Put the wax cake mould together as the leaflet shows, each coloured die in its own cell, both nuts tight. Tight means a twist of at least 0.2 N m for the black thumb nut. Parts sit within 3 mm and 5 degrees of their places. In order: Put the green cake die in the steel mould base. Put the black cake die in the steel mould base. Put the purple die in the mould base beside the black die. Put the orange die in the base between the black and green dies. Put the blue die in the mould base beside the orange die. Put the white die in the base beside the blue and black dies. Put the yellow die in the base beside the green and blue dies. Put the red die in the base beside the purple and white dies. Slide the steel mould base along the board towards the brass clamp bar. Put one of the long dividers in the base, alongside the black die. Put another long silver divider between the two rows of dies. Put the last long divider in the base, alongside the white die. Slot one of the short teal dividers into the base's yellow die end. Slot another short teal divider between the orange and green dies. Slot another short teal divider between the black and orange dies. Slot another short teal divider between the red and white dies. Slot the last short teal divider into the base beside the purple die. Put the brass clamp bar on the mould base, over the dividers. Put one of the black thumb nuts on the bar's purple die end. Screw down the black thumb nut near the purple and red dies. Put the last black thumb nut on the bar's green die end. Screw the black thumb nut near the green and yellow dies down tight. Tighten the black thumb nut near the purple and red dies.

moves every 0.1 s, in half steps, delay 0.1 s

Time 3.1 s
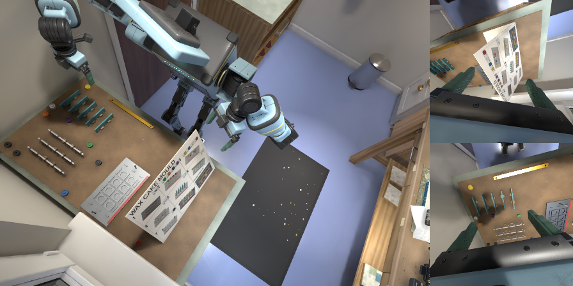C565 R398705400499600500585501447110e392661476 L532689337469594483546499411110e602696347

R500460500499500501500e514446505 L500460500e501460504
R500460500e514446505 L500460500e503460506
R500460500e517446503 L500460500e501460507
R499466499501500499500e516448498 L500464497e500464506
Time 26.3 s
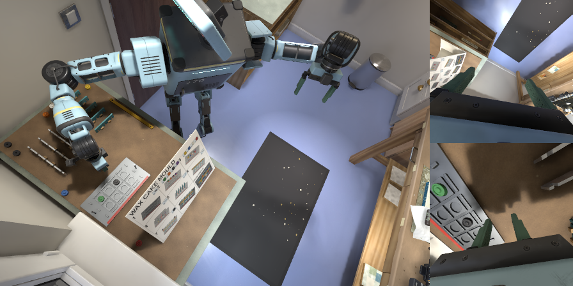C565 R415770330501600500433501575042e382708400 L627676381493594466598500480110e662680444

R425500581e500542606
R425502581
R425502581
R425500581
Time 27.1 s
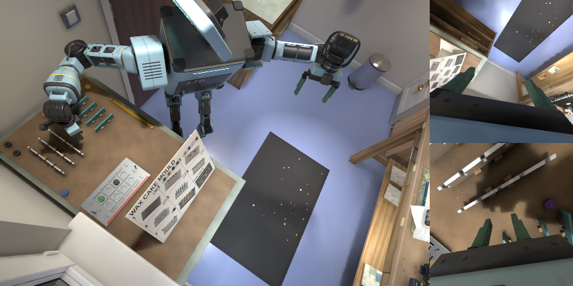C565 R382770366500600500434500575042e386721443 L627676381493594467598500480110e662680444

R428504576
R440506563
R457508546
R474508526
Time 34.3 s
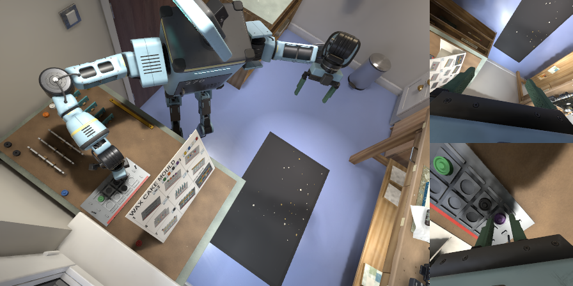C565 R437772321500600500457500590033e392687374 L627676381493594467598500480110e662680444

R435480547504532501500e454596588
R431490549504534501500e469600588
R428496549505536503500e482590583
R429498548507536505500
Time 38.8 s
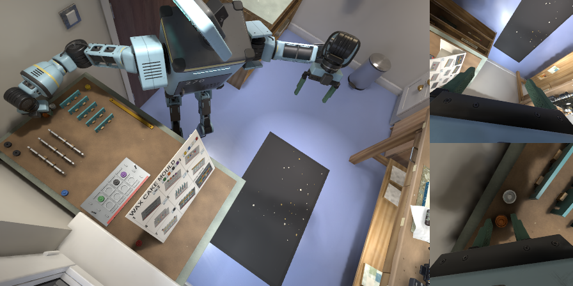C565 R338779393494597525598500521033e386721441 L627676381493594467598500480110e662680444

hold
hold
hold
R505478493500502500500
R513458485500504500500
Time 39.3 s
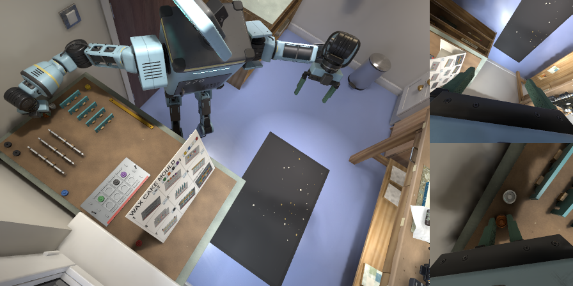C565 R338778393494597525598500521024e386721441 L627676381493594467598500480110e662680444

R536454464500508500500e492488487
R555460444501514498500e488476479
R566472432501518498500e487476471
R571484428498518499500e487490459
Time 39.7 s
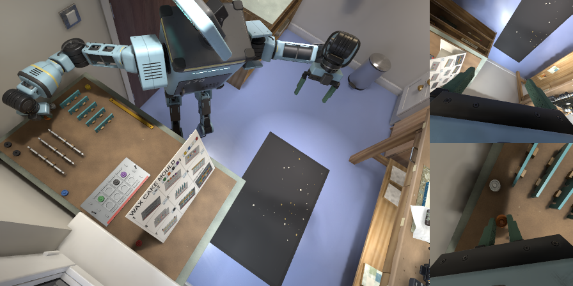C565 R346769384496597525599501513024e384718439 L627676381493594467598500480110e662680444

R572490426498518499500e488490455
R572494426498518499500e488482455
R574498425498518499500e490486446
R574500425500520497500
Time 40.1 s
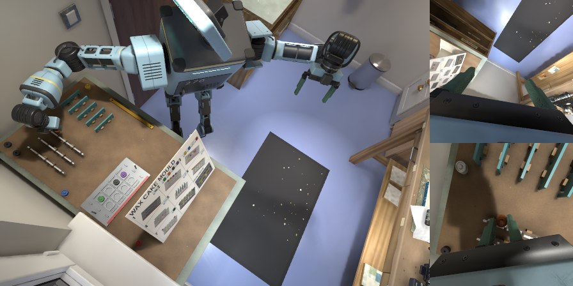C565 R362767367499597524600501500024e381715430 L627676381493594467598500480110e662680444

R572500426500520497500
R572498426498518499500
R572500426500518500500
R572500426500520500500
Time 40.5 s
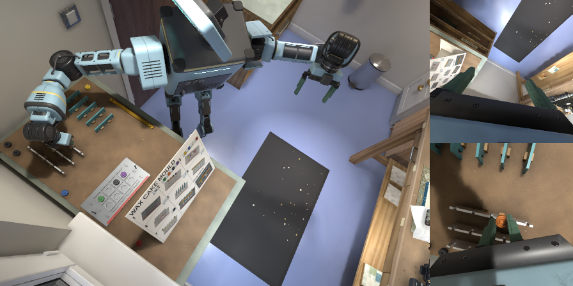C565 R378767351503597524599500485024e380713416 L627676381493594467598500480110e662680444

R572500426500520500500
R571498425498518499500
R572498424500518497500
R574500425501518498500
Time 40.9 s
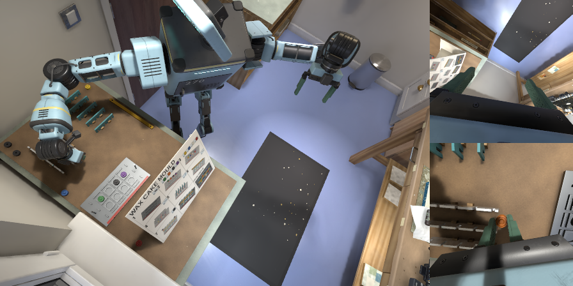C565 R394767335507597523596500471024e382707400 L627676381493594467598500480110e662680444

R572500426500518500500
R572500426500520500500
R572502426501520498500
R572506426501518498500
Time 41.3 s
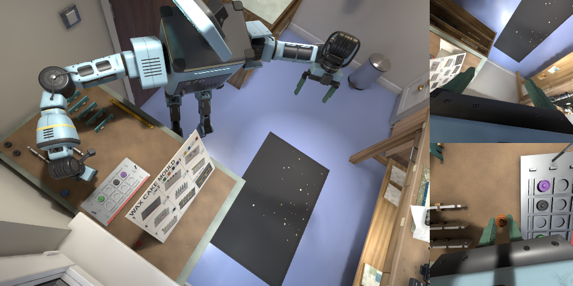C565 R410767318510597523591501458024e388694380 L627676381493594467598500480110e662680444

R570512430500516497500
R564516435498516499500
R545518454500512500500
R527520473500506500500
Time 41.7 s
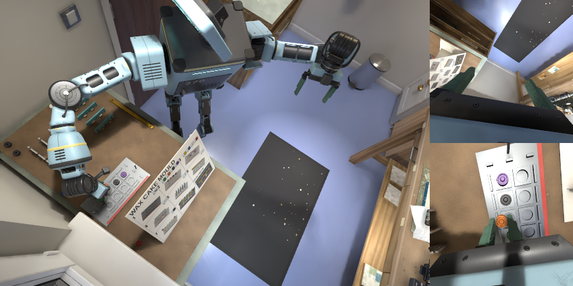C565 R424770304514597522585500447024e401687362 L627676381493594467598500480110e662680444

R511514488
hold
hold
hold
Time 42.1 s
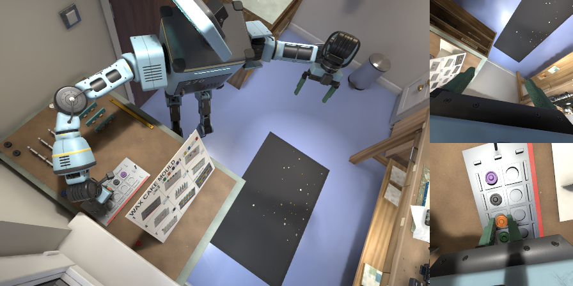C565 R426773301514597522584500446024e406687358 L627676381493594467598500480110e662680444

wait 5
R499502502
R497506505
R495508507
R497508505
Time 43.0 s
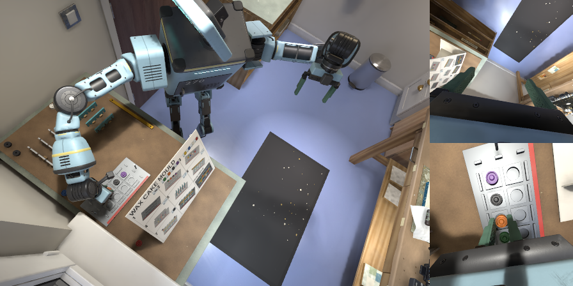C565 R426773302514597522584500446024e405687358 L627676381493594467598500480110e662680444

R499510502
R500512500
R501512498
R498510499
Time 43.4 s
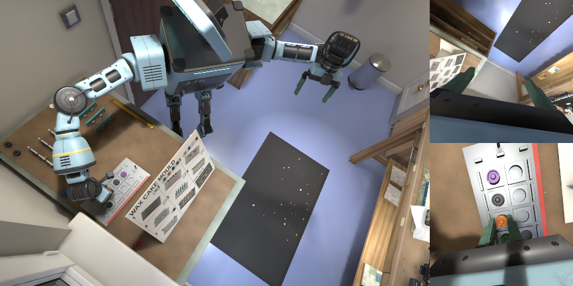C565 R426775302514597522584500446024e405688358 L627676381493594467598500480110e662680444

hold
R500502500
hold
hold
hold
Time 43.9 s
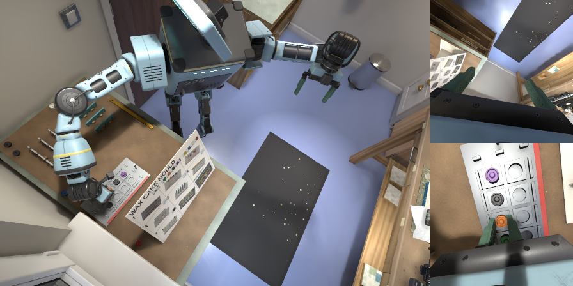C565 R426776302514597522584500446024e406689358 L627676381493594467598500480110e662680444

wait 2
R499502502500500500510
R499502502500500500509
R500500500
hold
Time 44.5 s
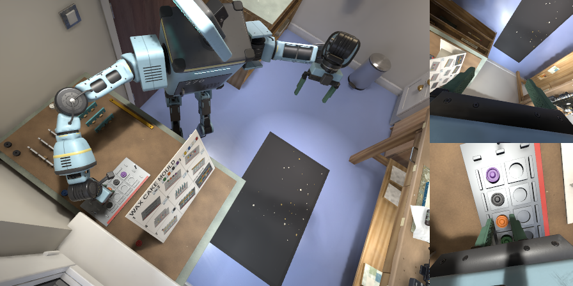C565 R425777302514597522584500446033e406689358 L627676381493594467598500480110e662680444

R499488504
R495470514496500502500e472494529
R475464524488500506509
R447474533480500515500
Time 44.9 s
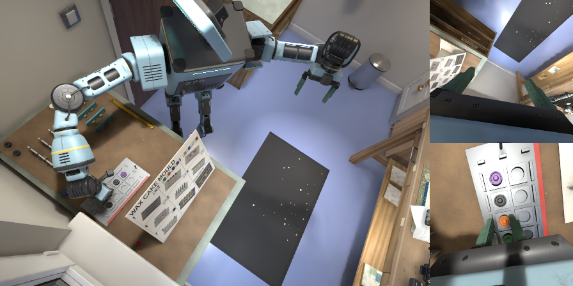C565 R425772304513597519584500446033e403688360 L627676381493594467598500480110e662680444

R421488527474502519500
R405496506470502518500
R393500488470500518500
R390502478472500519500
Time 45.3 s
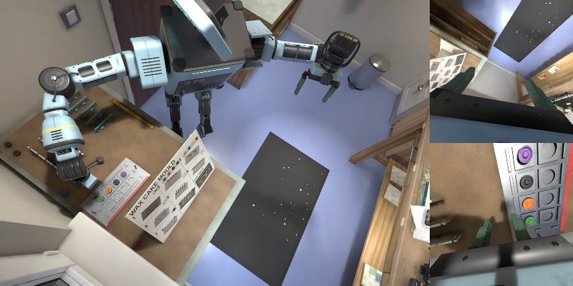C565 R407770308500600499584499445042e390692378 L627676381493594467598500480110e662680444

R396502470476500517500
R406504460480500515500
R424506458485500511500
R447506464490500507500
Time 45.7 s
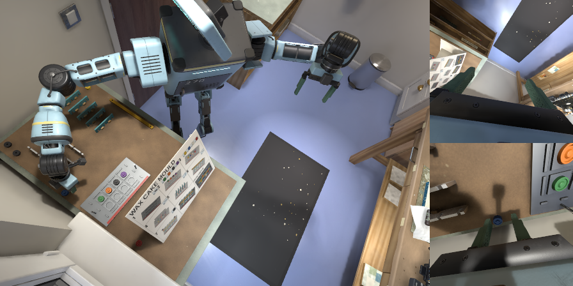C565 R385771301489598482584500445042e386697385 L627676381493594467598500480110e662680444

R469504478
R487502491
R497500498499500502500
R500500500
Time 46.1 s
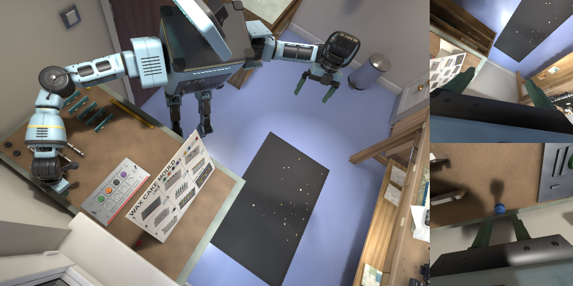C565 R379772297487597479584500446042e387695382 L627676381493594467598500480110e662680444

hold
hold
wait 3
R500520503
R502538504
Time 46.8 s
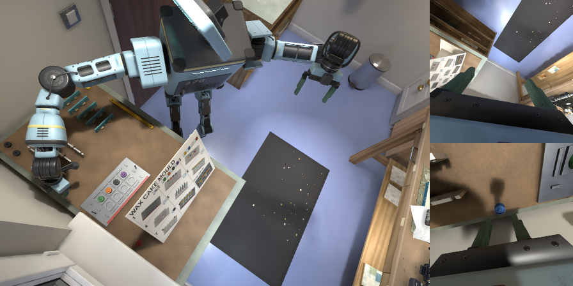C565 R380771297486597479584500446042e387695382 L627676381493594467598500480110e662680444

R500538503
R502528501497500500500
R500516500
hold
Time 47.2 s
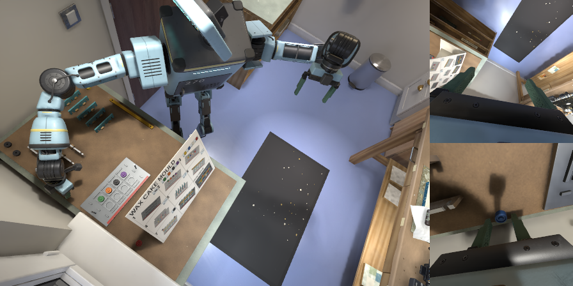C565 R380779297486597478584500446042e388695380 L627676381493594467598500480110e662680444

hold
R500500500500500500472
hold
hold
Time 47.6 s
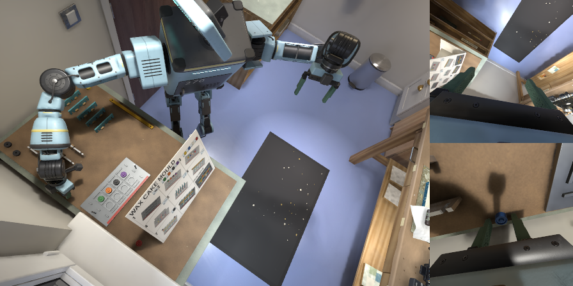C565 R380780297486596478584500446039e388695380 L627676381493594467598500480110e662680444

hold
hold
hold
R503478500500498500500
R513454499501496498500
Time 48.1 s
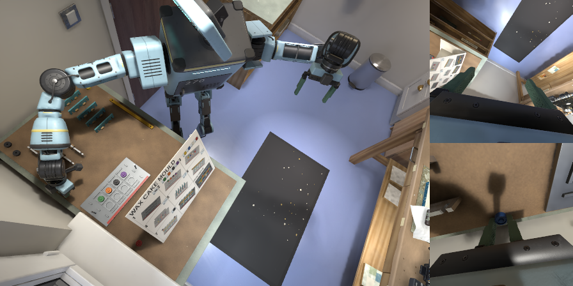C565 R380780297486596478584500446024e388695380 L627676381493594467598500480110e662680444

R540446499501490498500
R567452499502482501500
R587466496502476501500
R597484495503474500500
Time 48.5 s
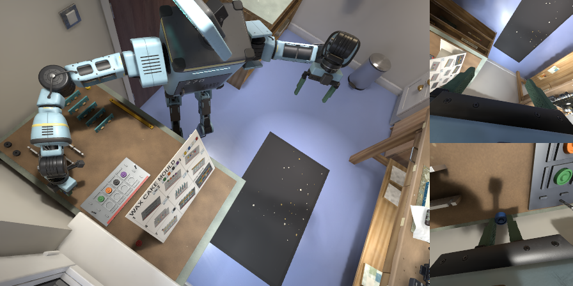C565 R388769297488597477588500453024e387696383 L627676381493594467598500480110e662680444

R601496496501472498500
R601502496501472498500e516482474
R601504496500472500500e520480468
R601506496500472500500e526478464
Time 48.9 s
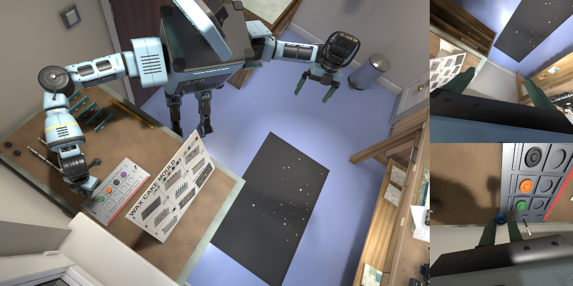C565 R410767296493597476596500472024e389692379 L627677381493594467598500480110e662680444

R595508494498474499500e528478461 Le502500501
R584516496500478500500
R561520497500484500500
R536522498498490499500
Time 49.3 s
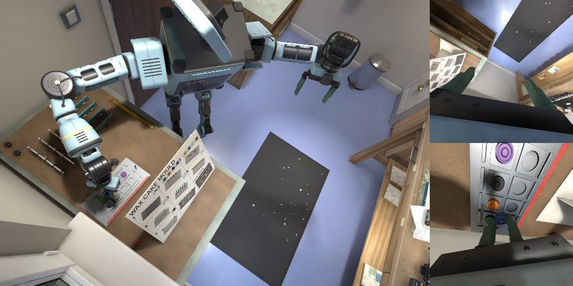C565 R430770295497597475600500490024e395687370 L627676381493594467598500480110e662680443

R514516500
R504504501501498498500
hold
R498498499500500500500
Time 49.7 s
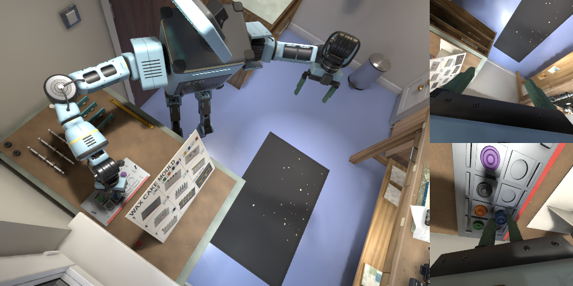C565 R435773295499597475600500495024e398686367 L627676381493594467598500480110e662680443

R498500499
hold
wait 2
R500502500
R502506497
